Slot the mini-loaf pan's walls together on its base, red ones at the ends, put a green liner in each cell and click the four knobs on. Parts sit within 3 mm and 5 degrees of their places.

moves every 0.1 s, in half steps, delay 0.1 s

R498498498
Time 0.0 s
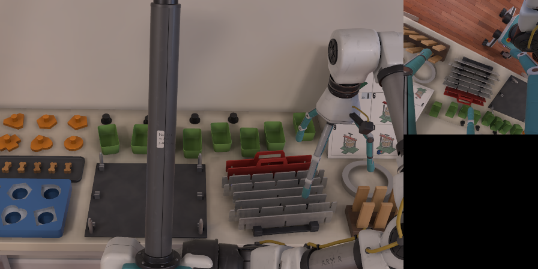C542 R573724477500600500400500504175t500404700i583548700m417548700e593689397

B495500500
B484500500
B474500500
B473500500
B484500500
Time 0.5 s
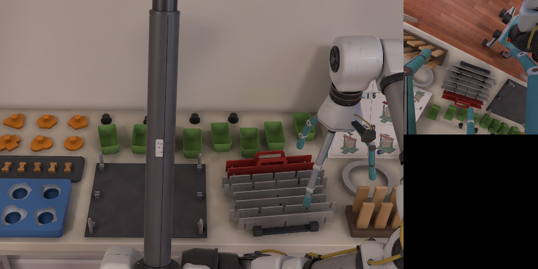C542 R573724467500600500400500504175t500404700i583548700m417548700e593689388

hold
hold
hold
hold
hold
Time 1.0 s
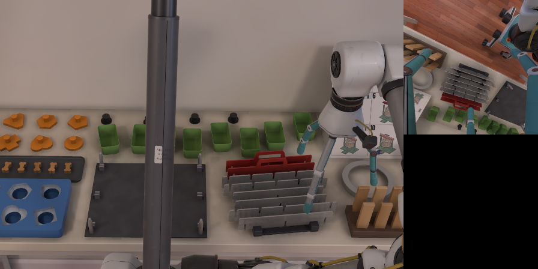C542 R573724467500600500400500504175t500404700i583548700m417548700e593689387

R498498498
hold
hold
Rt500505500i496498500m504498500
R498498498t500517503i484491504m516491504
Rt500529507i475486507m525486507
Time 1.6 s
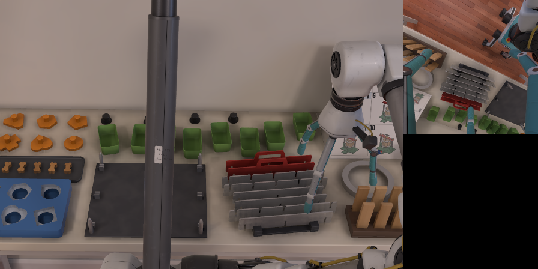C542 R573724467500600500400500504164t500412701i577544701m423544701e593689387

Rt500529505i475485505m525485505
Rt500529503i475485503m525485503
Rt500529500i475485501m525485501
Rt500529498i475486499m525486499
Rt500525496i477487497m523487497
